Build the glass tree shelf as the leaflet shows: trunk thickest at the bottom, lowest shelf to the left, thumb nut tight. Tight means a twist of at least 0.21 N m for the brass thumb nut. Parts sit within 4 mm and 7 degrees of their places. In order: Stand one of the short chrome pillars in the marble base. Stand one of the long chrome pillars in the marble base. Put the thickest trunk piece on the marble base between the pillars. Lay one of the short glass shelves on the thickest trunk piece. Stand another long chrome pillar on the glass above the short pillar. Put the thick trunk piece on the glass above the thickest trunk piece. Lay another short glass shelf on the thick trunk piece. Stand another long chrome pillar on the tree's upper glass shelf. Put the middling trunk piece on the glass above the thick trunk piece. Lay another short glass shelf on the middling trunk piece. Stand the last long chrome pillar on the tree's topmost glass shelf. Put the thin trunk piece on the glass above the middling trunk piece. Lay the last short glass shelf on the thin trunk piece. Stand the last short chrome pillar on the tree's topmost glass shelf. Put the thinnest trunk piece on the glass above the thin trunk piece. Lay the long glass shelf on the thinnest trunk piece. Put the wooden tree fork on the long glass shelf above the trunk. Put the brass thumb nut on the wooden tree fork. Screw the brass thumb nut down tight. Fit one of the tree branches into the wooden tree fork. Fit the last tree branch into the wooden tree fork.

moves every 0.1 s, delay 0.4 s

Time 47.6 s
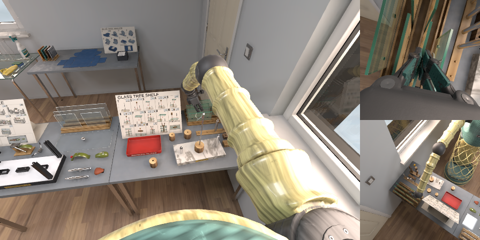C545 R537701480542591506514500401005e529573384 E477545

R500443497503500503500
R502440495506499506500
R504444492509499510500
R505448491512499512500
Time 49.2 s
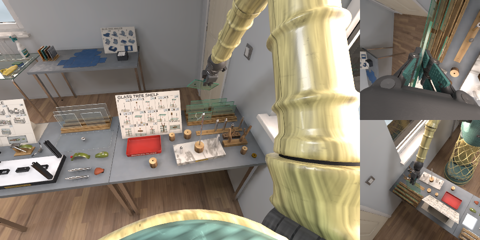C545 R542634465496582558504558418005e551495357 E477545

R497496453517508505500
R496498451517509504500
R493500449517509504500e453515494
R489502447517508501500e451521496
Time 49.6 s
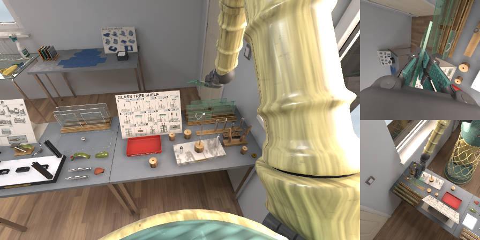C545 R542627448491564576491575435005e530486347 E477545

R484503448517508498500e447527496
R478505450517508495500e462525501
R474507452516507492500e485521510
R474508456514507489500e496521515
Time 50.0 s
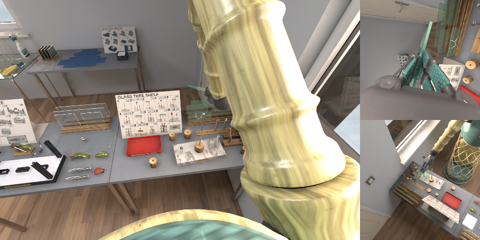C545 R540625427498543590479588458005e507489342 E477545

R474509462512506489500e494524517
R475508468510505490500e491527515
R477507472509504491500e481528509
R483511480507503493500e478529506
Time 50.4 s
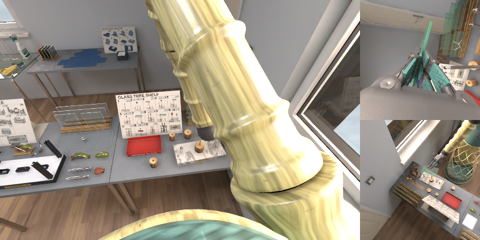C545 R531627405512520597484597482005e492499342 E477545

R489514488504502496500
R495512495502501499500
R499508499
R499504500
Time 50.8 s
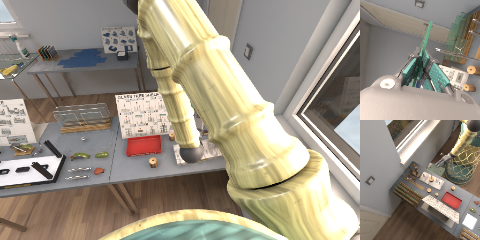C545 R522630391521503598498600497005e487509347 E477545

hold
hold
hold
R500500500501500500500
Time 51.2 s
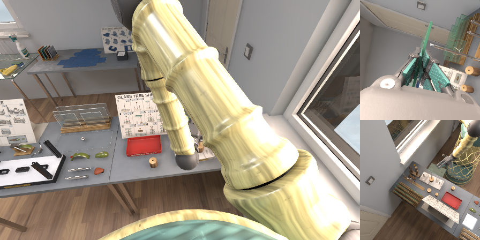C545 R520634389522500598500600500006e482516349 E477545

hold
hold
hold
hold
hold
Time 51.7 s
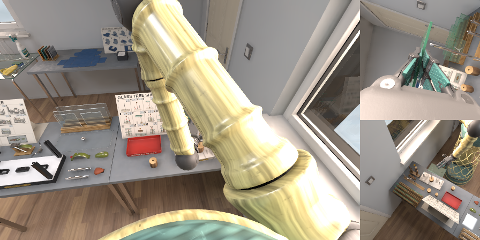C545 R520634389522500598500600500005e482517349 E477545

hold
R500506499501500500500
R500512499502500499500
R499512500
R499508501
R500506500
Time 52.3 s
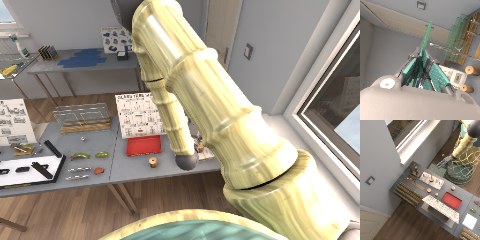C545 R520634389522500598500600500005e482517349 E477545

R501506499
R500504499
hold
hold
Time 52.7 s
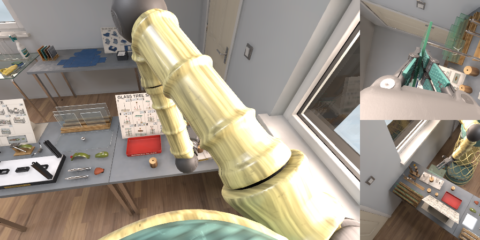C545 R519639389522498598501600502005e480523351 E477545

hold
R501500500
R501502500
R500502501
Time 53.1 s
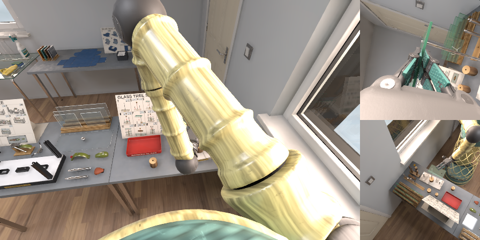C545 R519641389522498598501600501005e479526352 E477545

R498501500
R498500498
R499500498
R501501499
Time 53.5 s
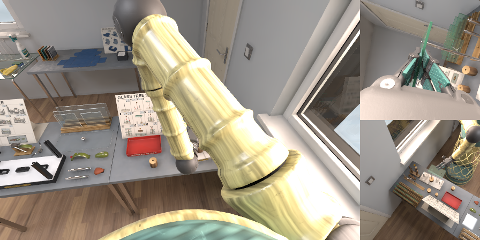C545 R520641389522498598501600501005e479526353 E477545

R501501500
R500503501
R499503500
R499502499
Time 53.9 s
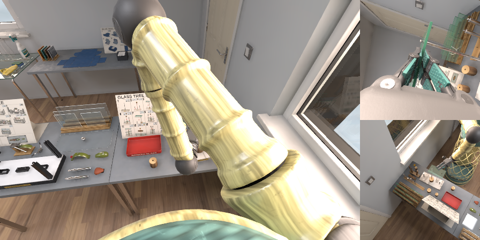C545 R519642389522498598501600502005e479527353 E477545

hold
hold
R500512500
R500525500e500530513
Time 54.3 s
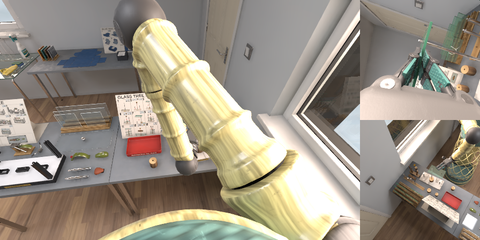C545 R519643389522498598501600501005e479528353 E477545

R500538500
R500546500
R500550499
R499550499
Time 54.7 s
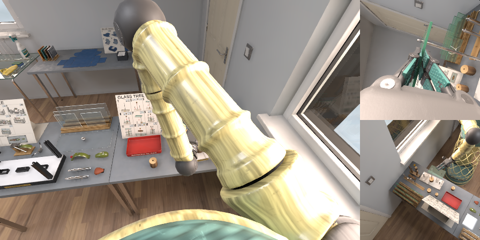C545 R519645390522499598501600501005e478530355 E477545

R500550499e501552510
R500550500e504551509
R500550500
R500548499
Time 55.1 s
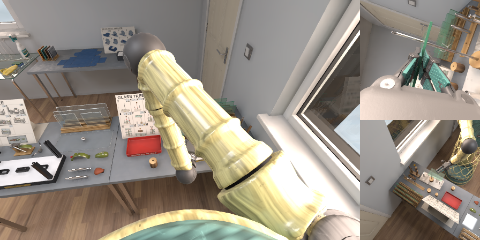C545 R519664389522498598501600502006e477551360 E477545

R499541499
R500533499
R500523499
R500515499
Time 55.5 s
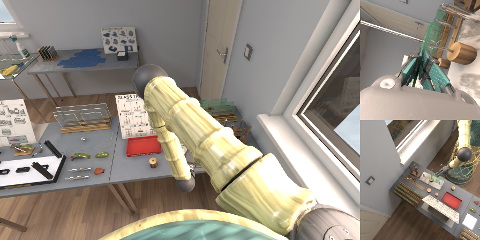C545 R519687389522498597501600502006e478575364 E477545

R500511500
R500510500
R500506500
hold
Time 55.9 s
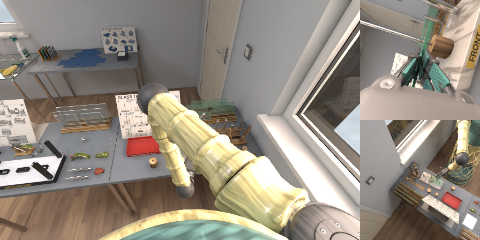C545 R519702389522498597501600502005e478589363 E477545

hold
hold
R500500499500500500518
hold
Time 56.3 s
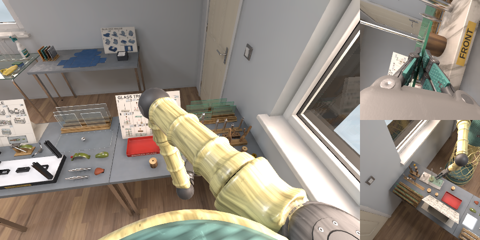C545 R519706389522498598501600501005e479593363 E477545

hold
R499500500
R498500493
R495500480
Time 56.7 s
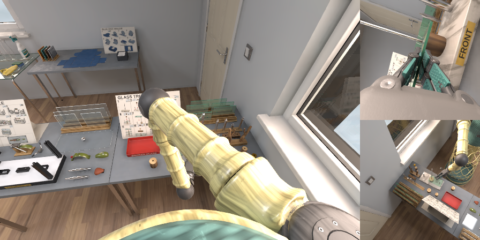C545 R519706389522499598501600501014e479593363 E477545

R494499467499500501500e496505497
R496496460497501502500
R505492469493502503500
R516486489488502505500
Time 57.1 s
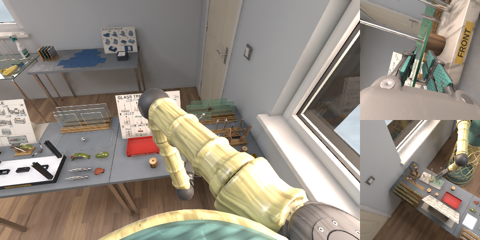C545 R519706387522499598501600501024e478594363 E477545

R524482504484503506500
R526480509483503507500
R526480509483503507500
R526480508483504507500
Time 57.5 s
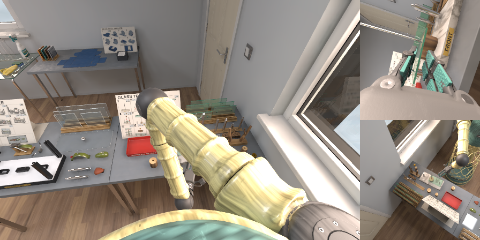C545 R519704373523507597497600493024e477592362 E477545

R526481508483504507500e539439513
R526481508482503507500e545437510
R525481508482503507500e546435505
R525480509483503507500e550435501
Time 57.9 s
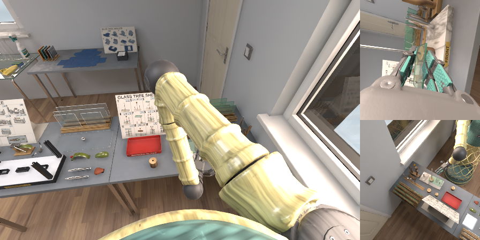C545 R530695377525533591487594469024e487571369 E477545

R523479511482502506500
R522480516482500505500
R519480522482498503503
R516480528482496502500
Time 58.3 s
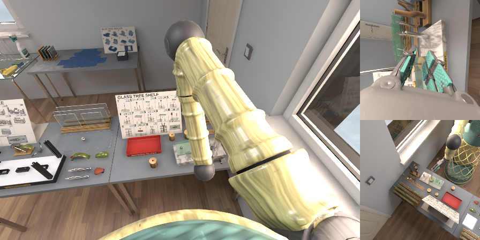C545 R541687380525557578475582448024e504545373 E477545

R512480533482494500507
R509481538483492499500
R506483541483491499510
R506486543484490498500
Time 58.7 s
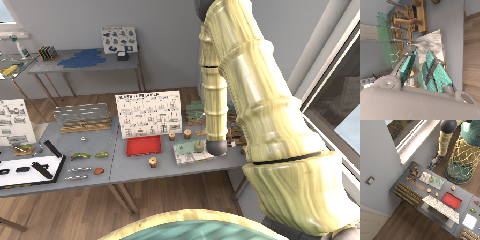C545 R550679388520577561472564428024e524518369 E477545

R507491544485490499500
R508497544485490500500
R510504546485489501500
R511511547485489503500
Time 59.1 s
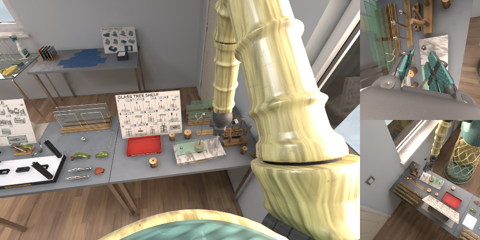C545 R555671405515590542482544412034e532502361 E477545

R512516545486490504503e541531521
R512518543487490504503e537537522
R510519537489491504500
R508520529492494503500
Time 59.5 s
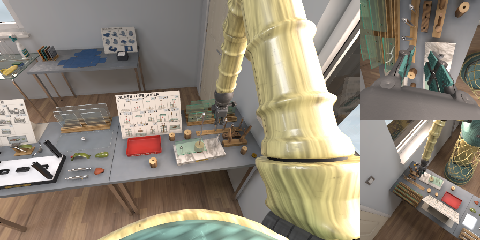C545 R558671425509597523498523403034e541503363 E477545

R506520519495496502500
R502518511498497501500
R500513504499499501500
R499508500
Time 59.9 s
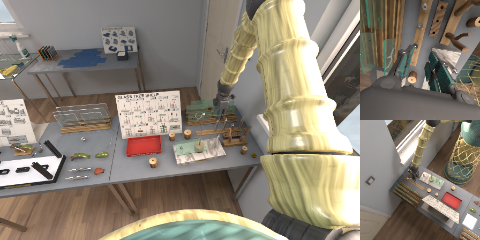C545 R563680442502600504510504401037e557519372 E477545

R499503499501500500500
R499501499
hold
hold
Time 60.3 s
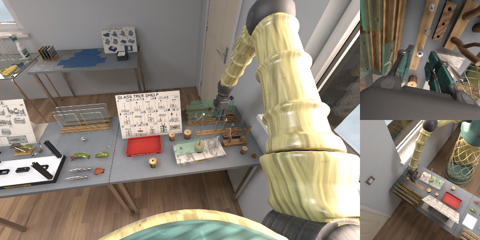C545 R565687446500600500513500401037e561530376 E477545

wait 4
R500511499
R500523499
R500531500
R499529501
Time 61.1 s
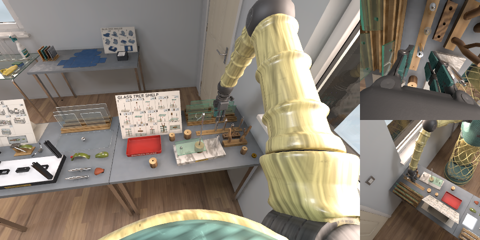C545 R565687446500600500513500401037e561531377 E477545

R500521500
R500512499
R499505498
R499501499
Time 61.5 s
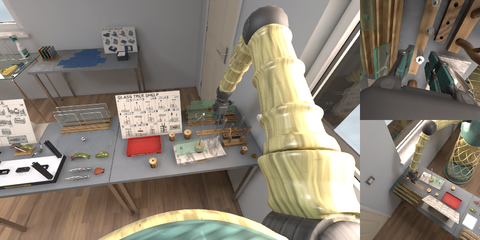C545 R564698446500600500513500401037e561537379 E477545

hold
R500499500500500500463
hold
hold
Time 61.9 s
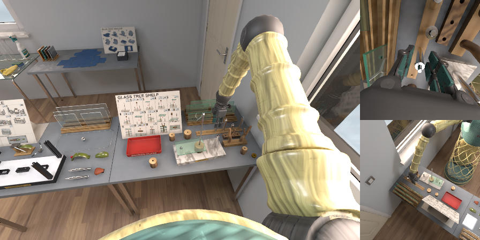C545 R565703446500600500513500401037e561543381 E477545

hold
hold
hold
hold
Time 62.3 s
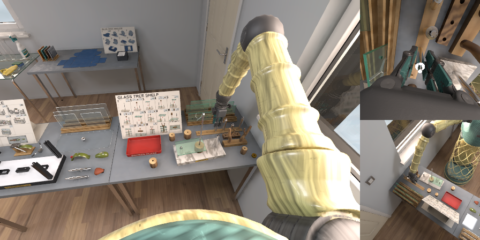C545 R565703446500600500513500401014e562543381 E477545

hold
R499486499
R496472498
R485464493e488467490
R472465487501499500500e480467490
R461472483501498500500e474468489
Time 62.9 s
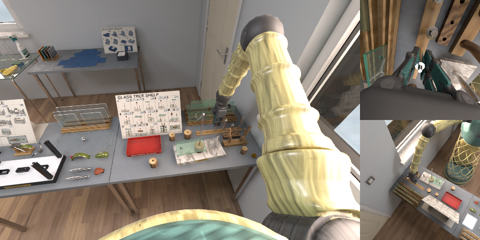C545 R565702446500600500513500401013e562543380 E477545

R454481480501498501500e471475491
R453487478501498501500e469479491
R454487477501498500500e466480490
R455485475500498498500e458479487
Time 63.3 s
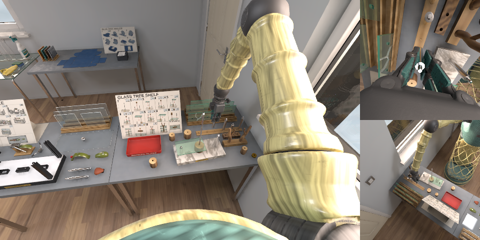C545 R557688443500600502514502401013e558530377 E477545

R456484472499498495500e449480485
R458484468498498493500e441482481
R461484466497498492500
R464484464497498494500
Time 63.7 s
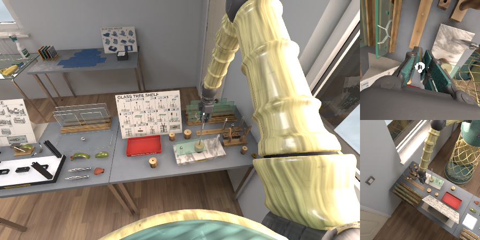C545 R537682433499600504517504402013e544520372 E477545

R466484463
R470486462498499501500
R474486464499499505500
R477488468500499507500
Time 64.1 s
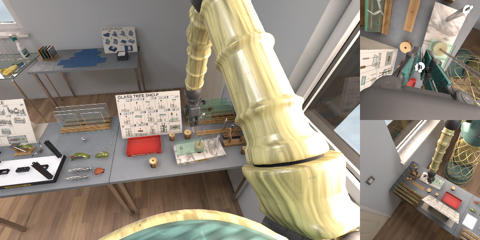C545 R519675420509600501520500402013e520512364 E477545

R481492472500499506500
R487499480499499505500
R492506488
R497507496500500502500
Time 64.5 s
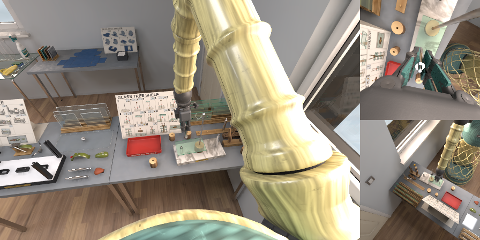C545 R507669404506600501522499402013e511503355 E477545

R499506499
hold
R500500499
hold
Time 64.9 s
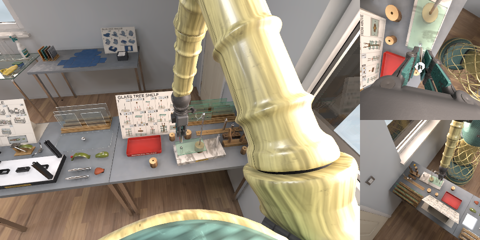C545 R502670397501600500523500403013e514499354 E477545

hold
hold
hold
hold
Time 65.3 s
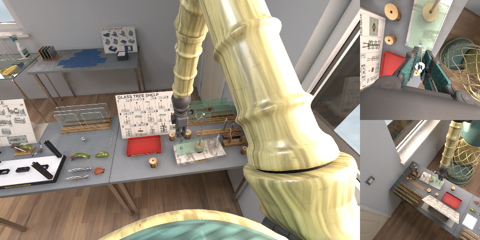C545 R502671397500600501523501403013e515500355 E477545

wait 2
R501510500
R502520500
R501523500
R500518501
R500512500
R500507499
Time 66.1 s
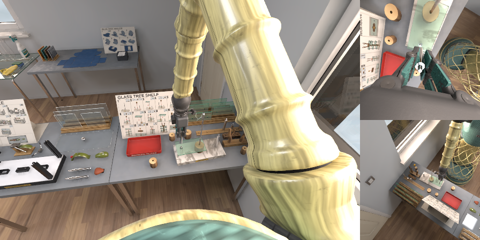C545 R502672397500600501523501403013e515501356 E477545

R500506499
R500506500
R500504500
hold
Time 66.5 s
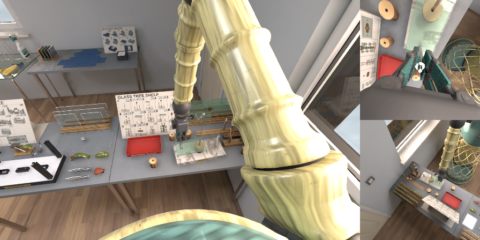C545 R502681397500600500523500403013e514508360 E477545

hold
R500500499500500499521
hold
R499500500500500500500
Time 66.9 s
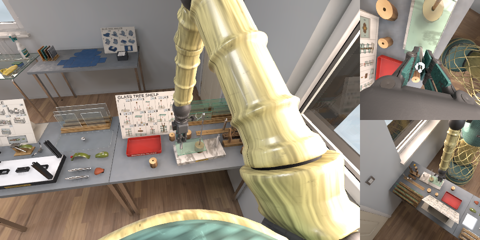C545 R503683397500600500523500403013e514510361 E477545

hold
hold
hold
R500492500
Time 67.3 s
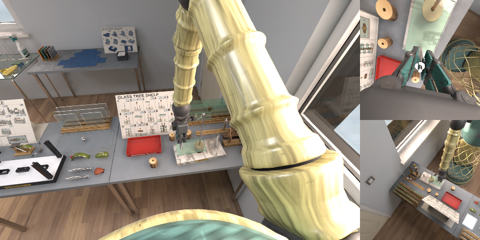C545 R503683397501600501523500403025e513510361 E477545

R500478500e500482488
R501463502500500501500
R501453505498500502500
R505459516495500505500e535476493
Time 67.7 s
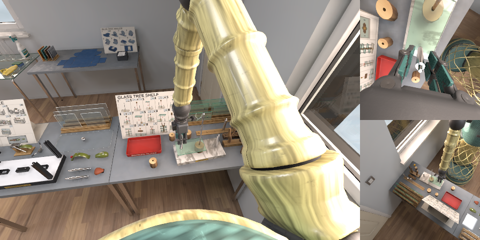C545 R502683397500600501523500403035e513510361 E477545

R510477530491500510500e553498512
R514498539489499513521e565520528
R518515540489497515500e570537535
R520525537492495516540
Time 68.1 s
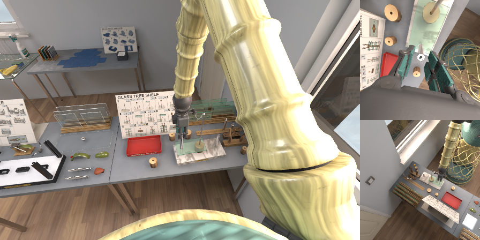C545 R503669398499600500523500403035e517499355 E477545

R521530534494495516527
R522533533495495517505
R523537533496496518500
R524539532498497519500
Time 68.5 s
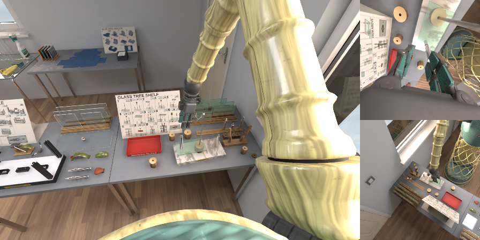C545 R508666412483597486526490404049e541505363 E477545

R524538530499499519500
R523535527499500518500e541569506
R518533522500501516500
R511530516500501513500
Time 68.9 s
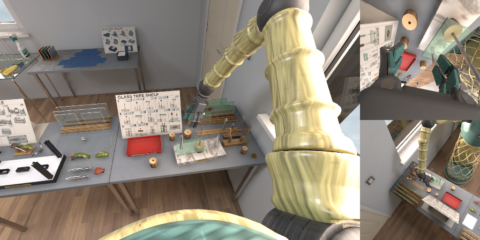C545 R517679427461589475535490407078e570531376 E477545

R505526508500501508500
R499520503501501504500
R496512499
R497506498
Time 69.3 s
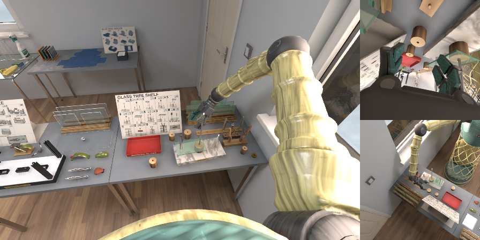C545 R526694438441576473539497408078e587559379 E477545

hold
hold
hold
R499500500
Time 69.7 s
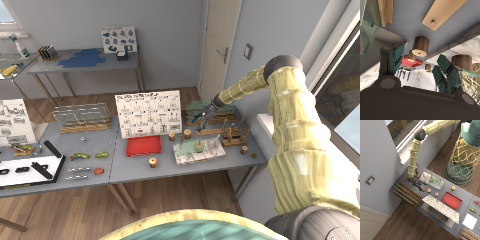C545 R527703440435571473538500408078e589571379 E477545

hold
hold
hold
hold
